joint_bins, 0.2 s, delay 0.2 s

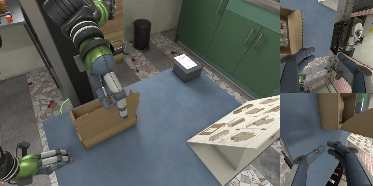R joints 11 23 53 12 -76 -103, 586 -190 75, 4 78 -62, 0 62 79, 4, tips 0 -11 145, 12 10 146, -12 10 146. L joints -32 15 102 -40 -57 -143, 646 -10 336, 51 2 -86, 86 4 51, 58, tips 0 38 146, 12 -37 147, -12 -37 146. Torso joints 759. Base. Camera 852 -83 640, -53 36 -77, 53 85 3

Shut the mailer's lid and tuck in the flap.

128 128 128 128 128 128 9 128 128 128 128 128 128 128 128 128 124 120 137 122 128 132 117 128 128 128 128 128 128 128 128 128 128 128 128 128
